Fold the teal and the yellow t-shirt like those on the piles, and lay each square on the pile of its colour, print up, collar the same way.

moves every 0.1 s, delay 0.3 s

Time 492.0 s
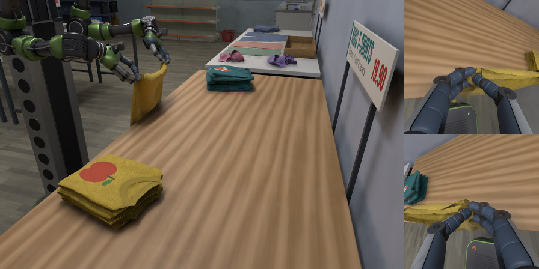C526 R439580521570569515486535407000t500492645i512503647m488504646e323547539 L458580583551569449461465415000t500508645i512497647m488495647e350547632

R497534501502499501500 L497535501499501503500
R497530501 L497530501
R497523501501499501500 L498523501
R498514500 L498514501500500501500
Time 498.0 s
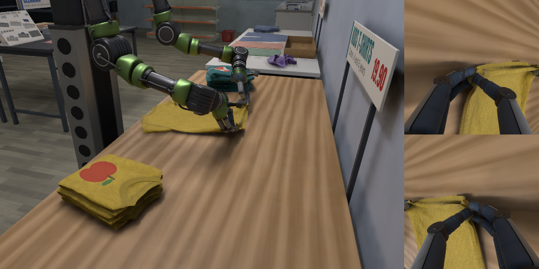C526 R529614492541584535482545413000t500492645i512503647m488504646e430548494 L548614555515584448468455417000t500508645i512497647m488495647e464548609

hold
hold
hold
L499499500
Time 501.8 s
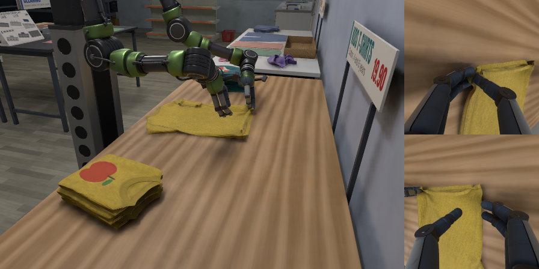C526 R520591492540589519488526404034t500474646i512525646m488525647e415551502 L552617554509585449469453417000t500508645i512497647m488495647e473545607

R470475531493495498500
R469478532493495499500
R469482533494495499500
R468485534494495499500
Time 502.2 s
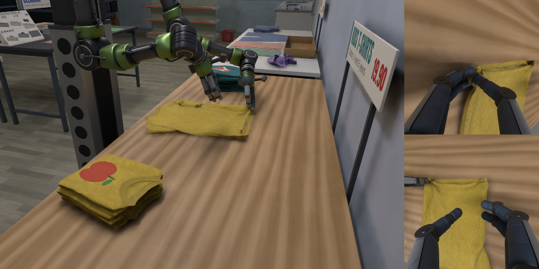C526 R511582501542590512492516402034t500474646i512525646m488525647e405551507 L552617554509585449469453417000t500508645i512497647m488495647e473545607

R468489535495495499500
R468492535495495499500
R472495531496496499500
R478497524496496499500
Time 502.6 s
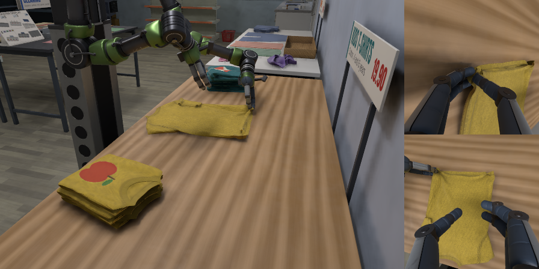C526 R501576512543590507498509400034t500474646i512525646m488525647e394550509 L552617554509585449469453417000t500508645i512497647m488495647e473545607

R486498515
hold
hold
hold
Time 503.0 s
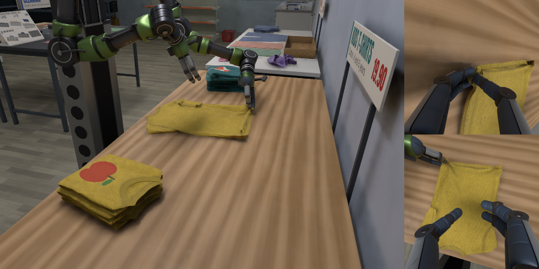C526 R492574522544590504503504400034t500474646i512525646m488525647e385549507 L552617554509585449469453417000t500508645i512497647m488495647e473545607

hold
L499502500t500472482i500523486m500522487
L499505501t500489493i500506494m500506495
L499506501t500510500i500486499m500487500
L500504502t500519501i500482499m500480500
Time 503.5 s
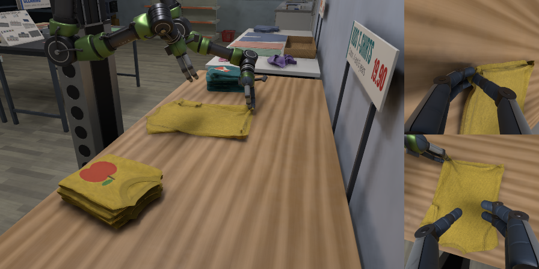C526 R491574523544590504503503400034t500474646i512525646m488525647e384548507 L552617554509585449469453417000t500508645i512497647m488495647e473545607

L501502503t500522503i500477501m500479501
L502501504t500513501i500486501m500487501
L503501506t500504500i500494500m500488501
L504501507t500499500i500499500m500488502
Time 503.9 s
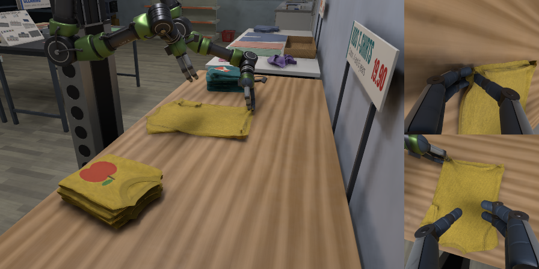C526 R491574523544590505503503400034t500474646i512525646m488525647e384548507 L552619554509585449469453417018t500519645i512484646m488484645e474545607

L505501508m500486503
L506500508m500486503
L506499509m500486503
L506498509m500485504
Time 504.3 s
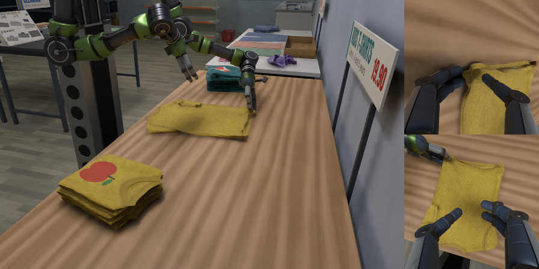C526 R491574523544590505503503400034t500474646i512525646m488525647e385548507 L553619556509585449469453417032t500527646i512475646m488480644e476544608

L505494509501500499500m500485504
L504488508503500498500
L500480506505501496500m500487503
L495473502506502494500m500492501
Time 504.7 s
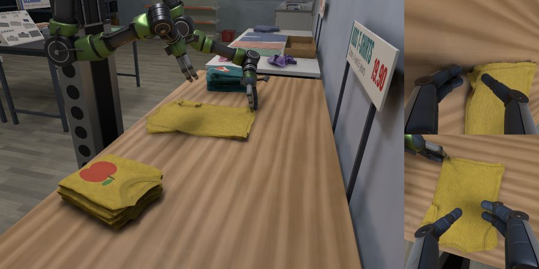C526 R491574523544590505503503400034t500474646i512525646m488525647e385548507 L555618558509585449469453417033t500526646i512475646m488477645e477543608

L488469497507503493500m500504499
L483469492507503492500m500510498
L479471488507503493500m500510498
L478473486506502493500
